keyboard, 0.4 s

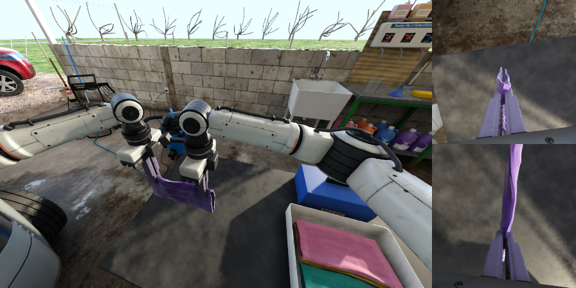R -42 399 277, 0 100 1, 30 -1 95, 6. L -212 401 331, 0 100 1, 30 -1 95, 5. Base. Head 0 37. Camera 578, 0 61 80, 100 0 0

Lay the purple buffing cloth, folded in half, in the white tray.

R> d6 r20 s31 x2 L> d6 r21 s31 x2
